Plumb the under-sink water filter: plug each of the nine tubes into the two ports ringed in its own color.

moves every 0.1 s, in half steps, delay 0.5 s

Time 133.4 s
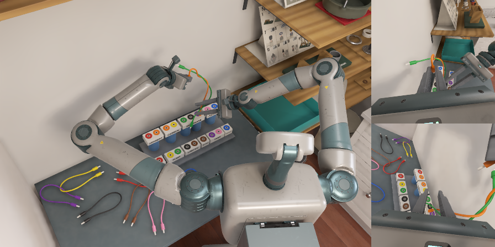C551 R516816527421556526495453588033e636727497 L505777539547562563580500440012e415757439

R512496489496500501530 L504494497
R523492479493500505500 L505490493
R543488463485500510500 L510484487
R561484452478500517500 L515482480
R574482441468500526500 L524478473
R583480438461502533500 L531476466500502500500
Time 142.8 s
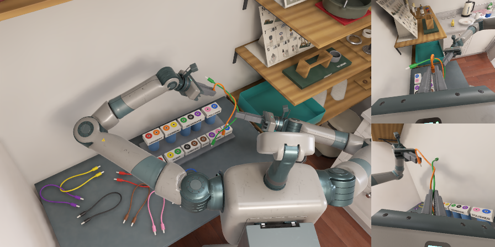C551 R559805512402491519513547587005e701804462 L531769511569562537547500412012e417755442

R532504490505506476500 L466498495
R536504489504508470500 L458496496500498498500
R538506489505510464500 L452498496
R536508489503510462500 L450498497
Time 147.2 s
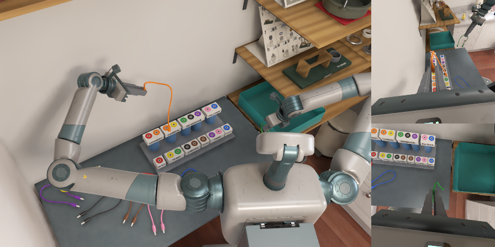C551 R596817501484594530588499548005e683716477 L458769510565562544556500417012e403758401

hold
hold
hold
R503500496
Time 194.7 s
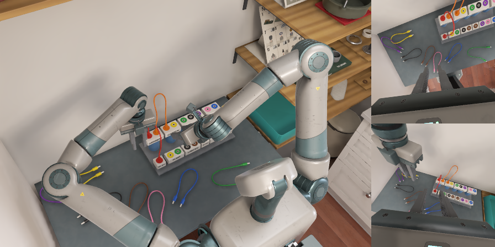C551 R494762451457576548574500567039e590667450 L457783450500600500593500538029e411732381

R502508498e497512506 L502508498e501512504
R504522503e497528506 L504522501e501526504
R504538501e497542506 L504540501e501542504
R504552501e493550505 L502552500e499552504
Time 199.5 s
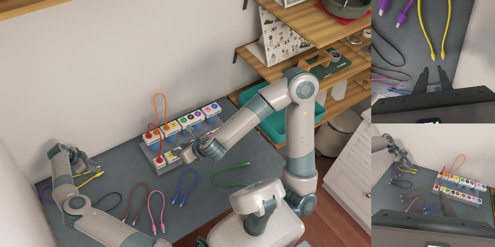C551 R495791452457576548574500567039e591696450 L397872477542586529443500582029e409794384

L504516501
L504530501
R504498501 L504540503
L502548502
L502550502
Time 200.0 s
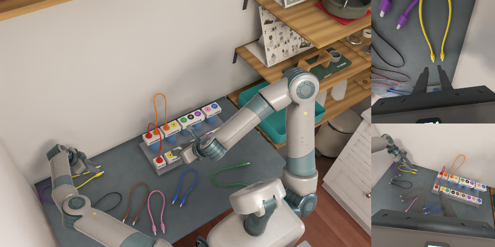C551 R495791452457576548574500567039e590696450 L397872477541587529442500581029e409794384

L502544500
L504538501
L502526498
L504518499
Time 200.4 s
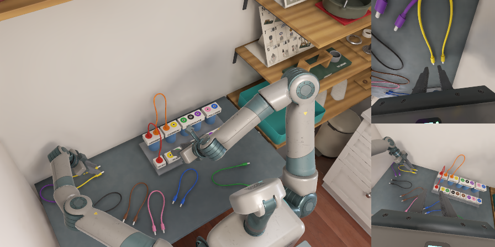C551 R495791452457576548574500567039e591696450 L397878478541587529442500582029e410799386

hold
hold
hold
L502496498500500500471
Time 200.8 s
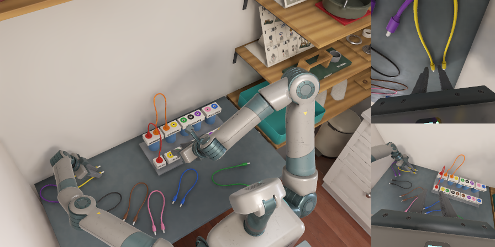C551 R495791452457576548574500567039e591696450 L397886478541587529442500582029e412804389

hold
hold
L504498499
hold
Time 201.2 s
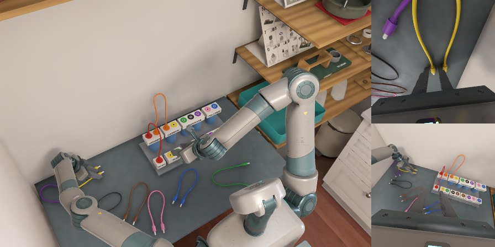C551 R495791452457576548574500567039e591696450 L397888478541587529442500582029e412805389

hold
L504486499
L504474499
L502448498497504504500
L501428496495506507500e497450504
L499402494490512515500e501428510
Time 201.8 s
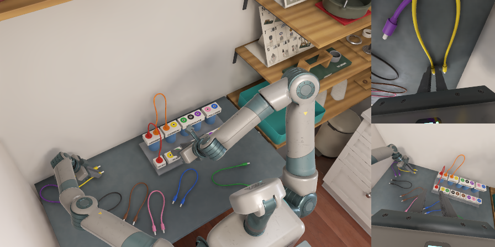C551 R495791452457576548574500567039e591696450 L397888478541586529442500581012e413805389

L499386494487516520500e506414519
L497374494484520528500e514404530
L495372491482524532500e524402531
L493372491481526536500e530406532
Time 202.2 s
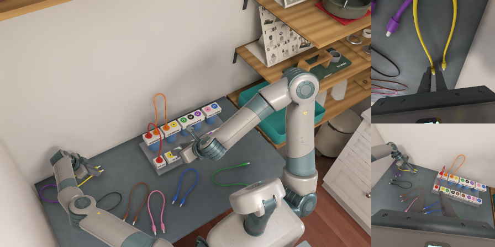C551 R495791452457576548574500567039e591696450 L397881478540588527444500583012e411800388

L493372491481526538500e536406533
L491374491482528542500e538404529
L491374491484530544500
L489374488486532545500
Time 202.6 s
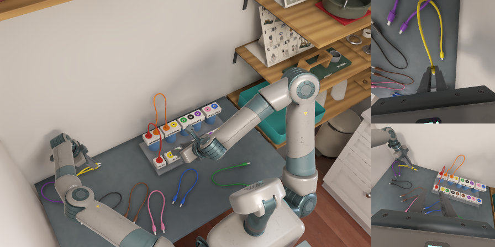C551 R495791452457576548574500567039e591696450 L396860477528595515454499589012e412782390

L489374490488532545500
L489374490492534547500e533412494
L489374490494534548500e532410486
L489374490496536548500e530412474
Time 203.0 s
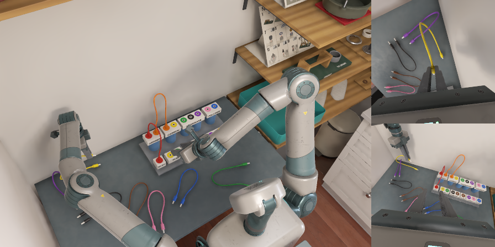C551 R495791452457576548574500567039e590695450 L393837476505600502470500595012e418764393

L489374490498536546500
L489374492502538545500e508442457
L489372492504538543500e499452447
R504498503 L489370492507538539500e498452439
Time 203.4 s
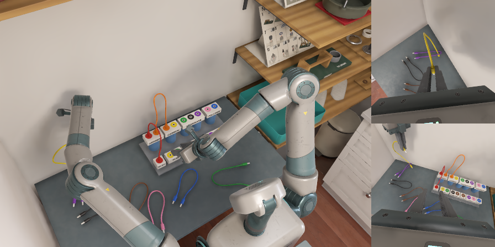C551 R495791452457576548574500567039e590696450 L391815475476597498491499600012e423747391

R507498509500498500500 L491368495509540538500e501450436
R513500520502496502500 L493368495512540534500e499454429
R518500533502492502500 L498368498512540532500e497462429
R522500545502488502500 L517374506512540528500e500468437
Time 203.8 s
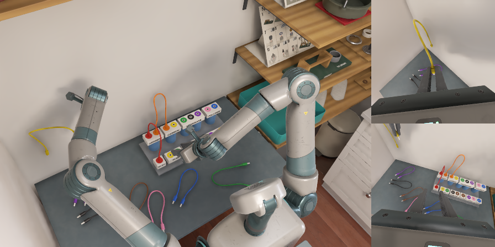C551 R495791452456576548574500567039e591696450 L389792473450586508515500599012e425734382

R527500556501484504500 L540386517513540524500e503472448
R530500565503480506500 L574412532513540522500e505478464
R533500569503476506500 L603438544512540518500e509482481
R533502569505474507500 L622462551512542514500e509488495
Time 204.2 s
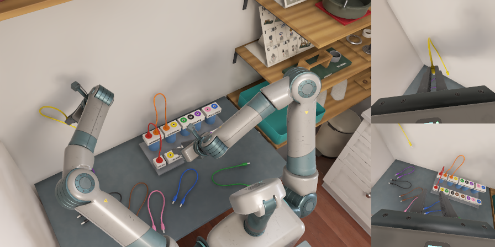C551 R496791456455576547572500569039e594697453 L387768472437572527539500592012e425725369

R531500569505474507500 L628476553511540512500e510492503
R529500566505472509500e598578564 L630484554509540509500e510494513
R527500566503470508500e602598570 L632490552507538507500e511496522
R527502566503470508500e598602564 L632494552507536505500e512496528
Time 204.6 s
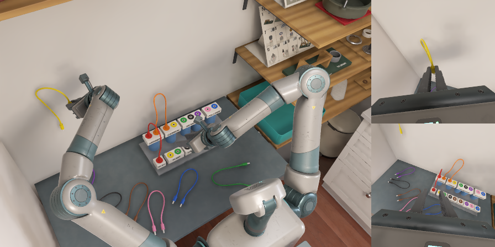C551 R501792467447574542563501577039e608704464 L397751477437560549561500579012e426720361

R527502566503470508500 L632498554508534503500e516498534
R528502564503470508500 L632502554506534503500e521498541
R526500564503470508500 L630506552504532501500e524498548
R524500564503472508500 L629514549504530501500e527500554
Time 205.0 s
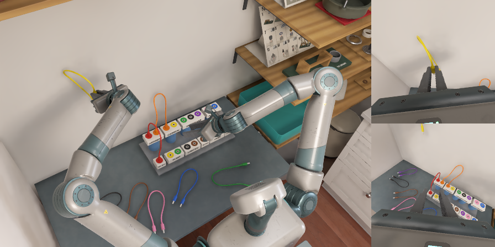C551 R506792479437570533548502588039e627717476 L421748487447553567579501562012e428718362

R524500566501472510500 L627522549504526501500e528502560
R521504567501472508500 L615534546504520501500e530506563
R521504569501472508500 L602546540502516500500e528510562
R517504567501474508500 L575552528e521514553
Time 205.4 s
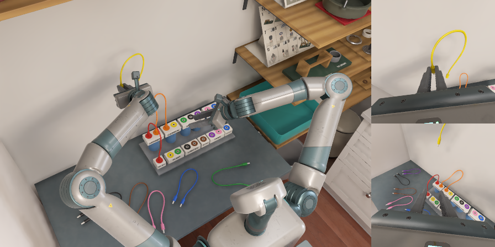C551 R511793492428566521531503595039e643733483 L445749498462550578590501544012e432717369

R514504562501478508500 L550552517e514516544
R507504555501482506500 L526544505e506516529
R502506547501486504500 L512530500
R495506536502488502500 L503514496
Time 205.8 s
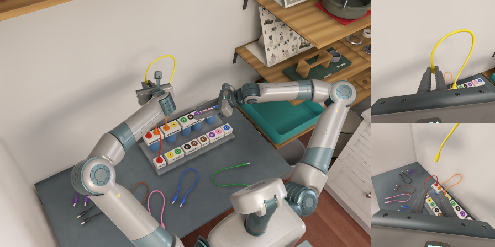C551 R515794504422562508513504599039e651748487 L466755507472548583595500532012e438717379

R489508525502492502500
R486506514
R487504506500498502500
L499498496
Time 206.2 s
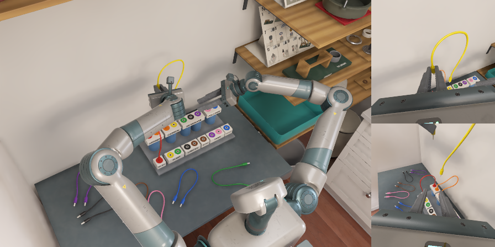C551 R517795516419559498501505600039e652758490 L473763509474548584595500530012e440719385

hold
hold
hold
hold
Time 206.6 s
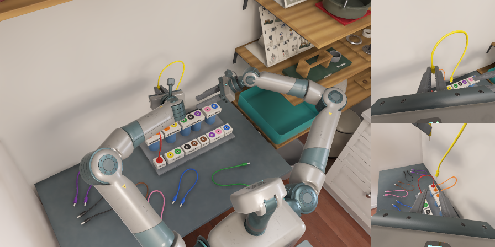C551 R515796520419558495497504600039e649761493 L473764509474548584595500530012e440719386

R497498496 L497498496
R495498493 L495498493
L495498493
R497498494
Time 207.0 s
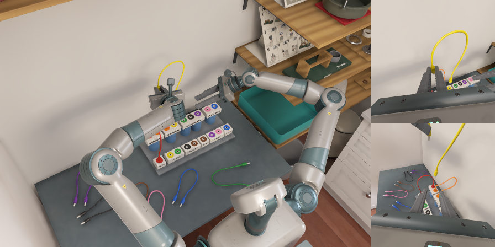C551 R515796520419558494496505600039e649762493 L473764509474548584595500530012e440720386

hold
hold
hold
hold
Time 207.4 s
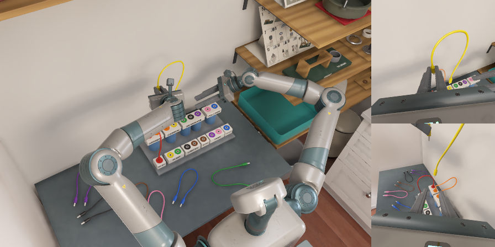C551 R514797520419558494496505600039e649761493 L473764509474548584595500530012e439720385

hold
hold
hold
R492492497500500498500
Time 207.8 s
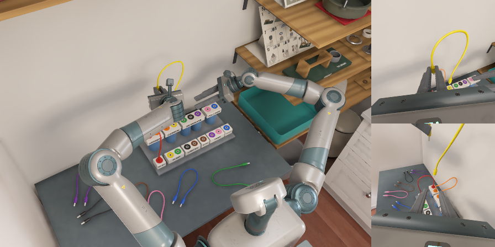C551 R514797519419558494496505600039e649761493 L473764509474548584595500530012e439720385

R482486498
R466476495499500494500
R452470496499500492500
R442466496499498490500e426454512
R438468496497498490500e420454511
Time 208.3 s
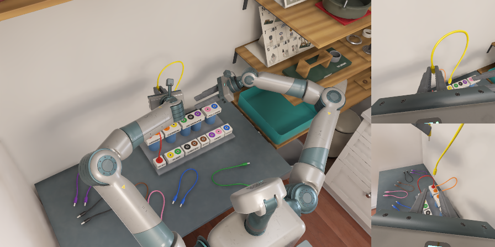C551 R514797519419558494497505600039e648761493 L473764509474548584595500530012e439720385

R436480495499500492500e420466511
R436496494499500494500e426482512
R438512494
R442520494500500500497
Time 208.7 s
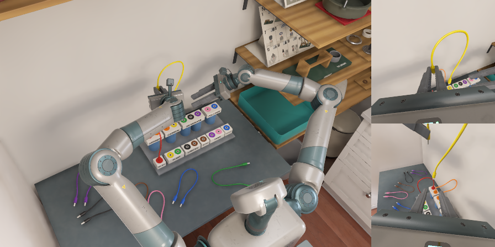C551 R508793520421561494497506600039e639756495 L473764509474548584595500530012e439720385

R452524494
R463520493502502500497
R475514493
R483508494
